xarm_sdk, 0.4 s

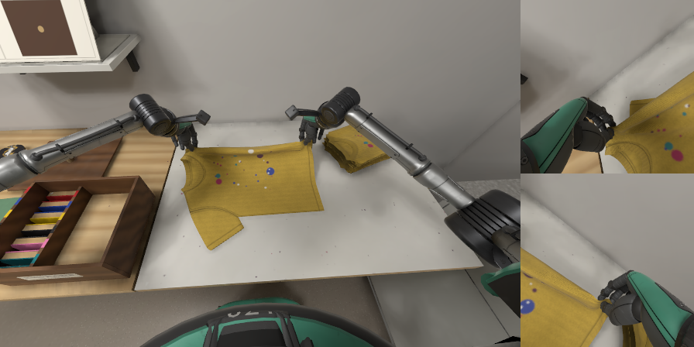R 573 -201 935, -1 1 -100, 100 -2 -1, 0, tips 17 47 122, 27 56 126, 4 55 125, -12 51 122, -27 52 109. L 575 172 936, 0 0 -100, -100 1 0, 0, tips 17 -46 122, 26 -57 126, 5 -55 125, -12 -51 122, -28 -53 109. Base. Head -5 48. Camera 102 -7 1371, 63 -6 -78, -9 -100 0
right.set_servo_cartesian([573.2, -201.5, 935.2, -179.4, -0.3, 88.9])
right.set_gripper_position(0)
right.move_thumb(17.1, 46.8, 121.8)
right.move_index(27.2, 55.8, 125.5)
right.move_middle(3.8, 54.9, 124.6)
right.move_ring(-12.3, 50.6, 121.7)
right.move_little(-27.3, 52.0, 109.2)
left.set_servo_cartesian([575.0, 171.7, 935.7, 179.9, -0.1, -90.7])
left.set_gripper_position(0)
left.move_thumb(17.0, -46.1, 122.1)
left.move_index(26.0, -57.2, 125.6)
left.move_middle(4.8, -55.4, 124.9)
left.move_ring(-12.3, -51.0, 121.7)
left.move_little(-27.5, -53.3, 109.1)
base.move(0.0, 0.0, 0.0)
head.move(-4.9, 47.9)

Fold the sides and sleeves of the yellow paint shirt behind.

right.set_servo_cartesian([533.5, -201.2, 979.7, -179.4, -0.3, 88.9])
right.move_thumb(19.5, 72.0, 107.5)
right.move_index(20.0, 37.7, 117.3)
right.move_middle(4.3, 47.7, 120.9)
right.move_ring(-12.3, 50.8, 121.7)
right.move_little(-27.1, 51.9, 109.2)
left.set_servo_cartesian([535.5, 172.8, 979.0, 179.3, -0.1, -91.2])
left.move_thumb(19.3, -72.3, 107.2)
left.move_index(20.2, -38.6, 117.5)
left.move_middle(4.7, -47.9, 121.1)
left.move_ring(-12.3, -50.9, 121.7)
left.move_little(-27.0, -52.7, 109.1)
base.move(0.2, -0.2, 0.0)
